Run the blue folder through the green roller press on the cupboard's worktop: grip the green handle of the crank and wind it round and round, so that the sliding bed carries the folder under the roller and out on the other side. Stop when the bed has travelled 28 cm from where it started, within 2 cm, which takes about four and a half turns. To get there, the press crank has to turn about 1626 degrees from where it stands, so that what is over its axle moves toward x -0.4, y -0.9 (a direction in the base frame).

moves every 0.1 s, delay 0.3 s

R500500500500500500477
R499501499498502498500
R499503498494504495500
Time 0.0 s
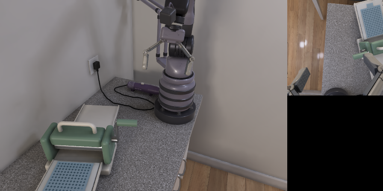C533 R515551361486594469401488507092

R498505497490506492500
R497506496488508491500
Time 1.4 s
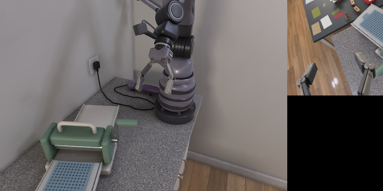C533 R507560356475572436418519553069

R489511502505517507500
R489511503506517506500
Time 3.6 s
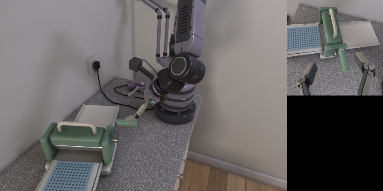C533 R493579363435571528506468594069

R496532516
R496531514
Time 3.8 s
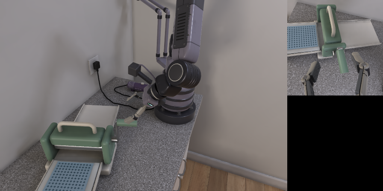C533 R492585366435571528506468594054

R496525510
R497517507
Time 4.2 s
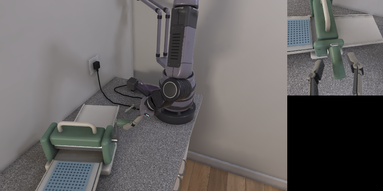C533 R490598372435571528505467594044

hold
R500500500500500500475
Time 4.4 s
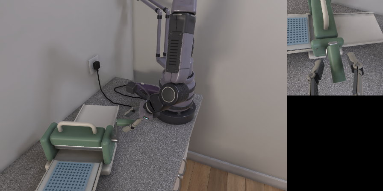C533 R490601374435571528505468594044

hold
hold
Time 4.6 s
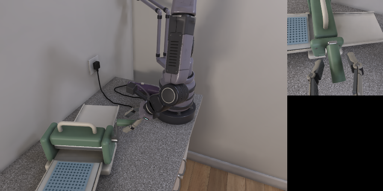C533 R490602374435571528506468594044

hold
hold
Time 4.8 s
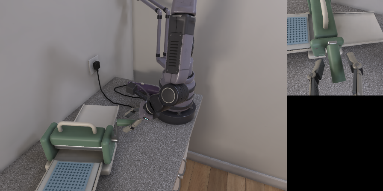C533 R490602374435571528506468594040

hold
hold
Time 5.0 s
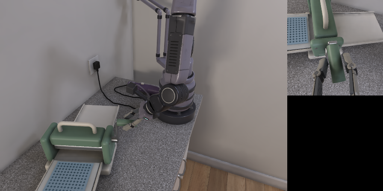C533 R490602374435571528506468594025

R500499499500500500496
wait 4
R501500509
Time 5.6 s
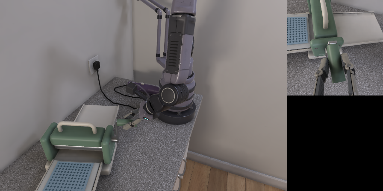C533 R490602374435571528506468594023

R502501519
R502506526
R502513528501501500506
R502521528501501500505
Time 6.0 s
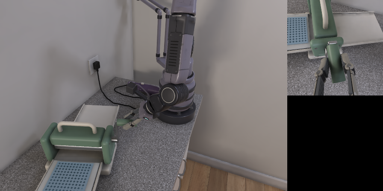C533 R490602374435571528506468595023

R502526526
R502530521
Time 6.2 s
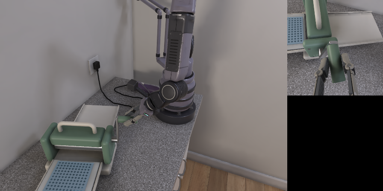C533 R490603380435571527505468595023

R501533516
R501535511
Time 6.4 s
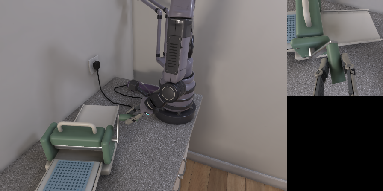C533 R491607386435571528506468595023

R500535506
R500534500
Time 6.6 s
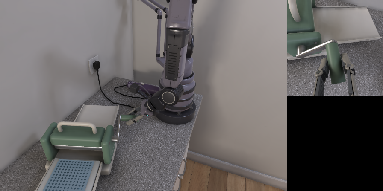C533 R491613391435570528506468594023

R499532496
R499531491
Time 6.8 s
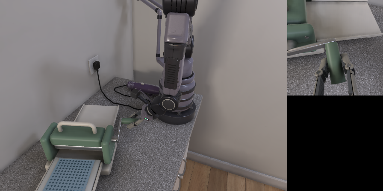C533 R491620394435571529506468594022

R499529487
R499526481
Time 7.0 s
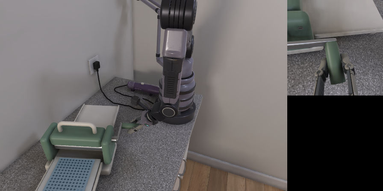C533 R491626394435571528506468595022

R498522475
R498515467
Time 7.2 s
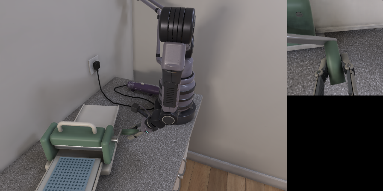C533 R491632393435571528506468595022

R498508462
R497503462500499500500
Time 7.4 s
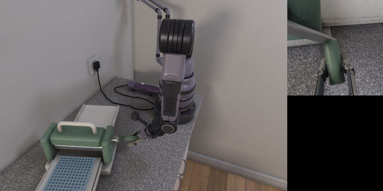C533 R491640389435571528506468594022

R498499465
R498492469
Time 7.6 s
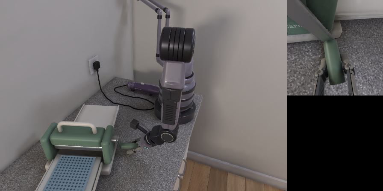C533 R490644382435571529506468594022

R498485471
R498476473
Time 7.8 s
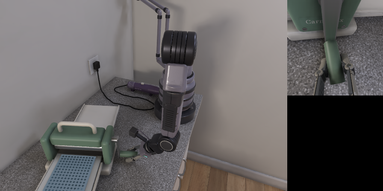C533 R490645374435571528506468594022

R499471476
R499467481
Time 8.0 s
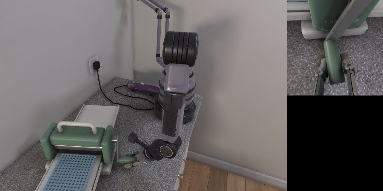C533 R489643368435571528506468595022

R500465486
R500464492
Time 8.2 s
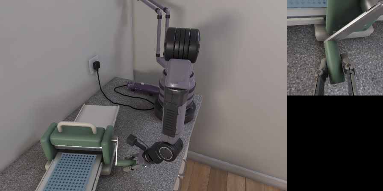C533 R489639362435571528506468595022

R500465497
R500466502
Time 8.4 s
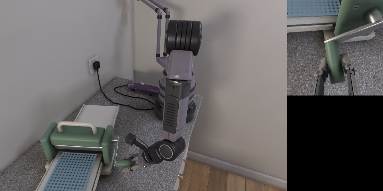C533 R489633357435571527505468595023

R500467506
R501469511
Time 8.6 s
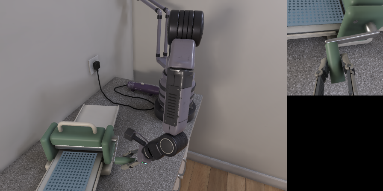C533 R489625355435571528506468595023

R501472514
R501479514
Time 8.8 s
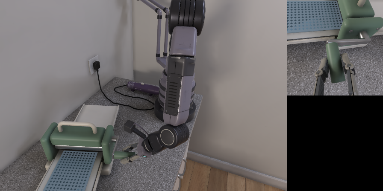C533 R489620355435571528505468595023

R501486511
R500493506
